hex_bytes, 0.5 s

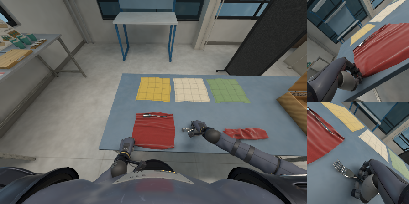R 284 714 264, -1 100 0, -2 0 100, 11, tips 18 29 107, 18 65 108, 7 44 74, -10 40 66, -21 39 60. L -132 696 160, 0 98 21, -2 21 -98, 0, tips 15 -43 122, 21 -56 125, 4 -55 124, -13 -52 122, -28 -54 109. Base. Head 0 54. Camera 715, 0 81 58, 100 0 0

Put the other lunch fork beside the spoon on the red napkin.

8007FD806800800800F6B8008418008117A8801800800800800800800800800800800800800800800800FFE800800800800800800800800800800800800800800800800800800800800
